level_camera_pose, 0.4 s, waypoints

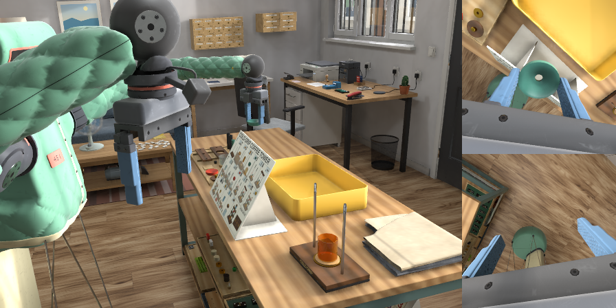R -110 223 565, 0 100 0, -45 0 -89, 110. L 75 416 1643, 0 100 1, 69 0 -73, 57. Base. Camera 742, -1 32 95, 100 5 0
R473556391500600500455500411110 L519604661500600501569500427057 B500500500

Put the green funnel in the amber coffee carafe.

L531604624500600501574500433047
